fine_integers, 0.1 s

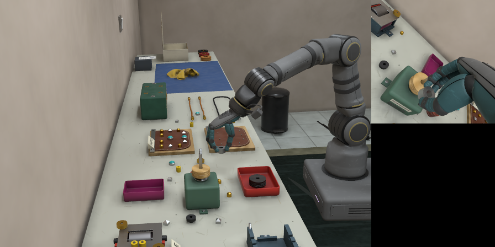R 483 190 182, 0 0 -100, 100 -5 0, 15, tips 13 24 104, 20 51 105, 5 53 105. Base. Camera 530 1331 691, 4 -93 -35, -100 -3 -4
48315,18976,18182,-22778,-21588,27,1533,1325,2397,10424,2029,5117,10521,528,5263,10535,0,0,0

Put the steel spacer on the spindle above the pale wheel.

52758,18366,20712,-22815,-21582,-40,88,1420,3911,9983,1901,4426,10306,505,4364,10138,-6,-3,0
